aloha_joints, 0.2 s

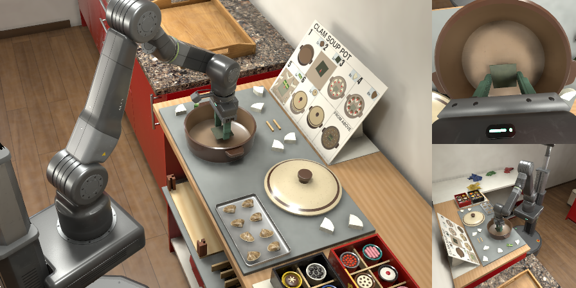R joints -4 39 87 0 54 26, 558 -29 63, 1 0 -100, 37 93 0, 56. Torso joints 441. Base. Camera -377 -945 1179, 52 53 -67, 72 -69 2
[-0.074, 0.675, 1.520, -0.004, 0.941, 0.453, 0.51, 0.441, 0.000, 0.000, 0.000]

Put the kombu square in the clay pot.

[-0.080, 0.701, 1.559, -0.003, 0.877, 0.458, 0.49, 0.441, 0.000, 0.000, 0.000]
